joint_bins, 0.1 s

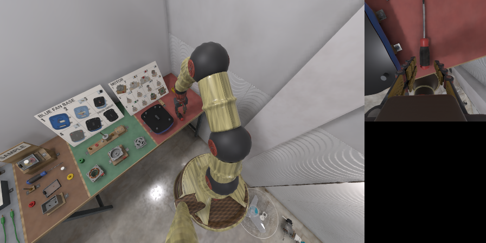R joints 0 20 28 99 0 32 -4, 566 3 882, 0 0 -100, 7 -100 0, 46. Torso joints 230. Camera 42 170 1705, 47 -16 -87, -32 -95 0

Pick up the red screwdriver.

128 128 128 128 128 128 128 89 128
